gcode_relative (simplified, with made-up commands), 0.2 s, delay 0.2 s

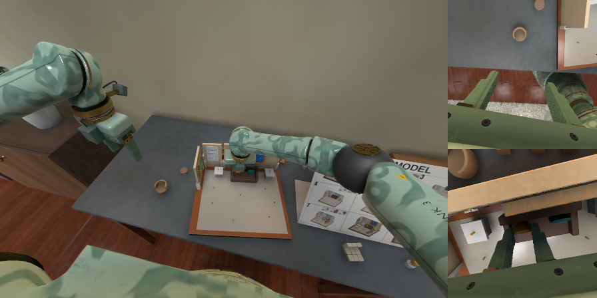R 506 33 85, 16 2 -99, 16 -99 1, 27. L 339 331 322, 0 0 -100, -21 -98 0, 71. Base. Head 12 49. Camera 118 16 649, 65 13 -75, 20 -98 0

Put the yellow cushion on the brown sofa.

T1 G91 G1 X0.4 Y0.1 Z-3.5 A0.5 B0.2 C0.0 S22.0
